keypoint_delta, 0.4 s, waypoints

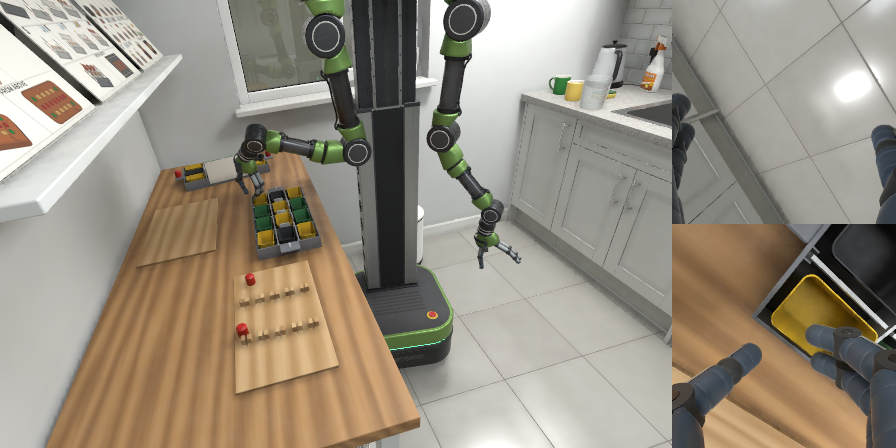R -381 603 1249, -6 100 4, 85 7 -51, 33, tips 0 -25 145, 12 24 146, -12 27 147. L 563 987 1192, 44 87 -24, -75 50 43, 126, tips 0 75 145, 12 -74 147, -12 -74 147. Base. Camera 1539, -5 53 85, 100 10 0

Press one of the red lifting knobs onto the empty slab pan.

R521474332495501485516499512t500499500i500502500m500498500 L500500500 B500500500
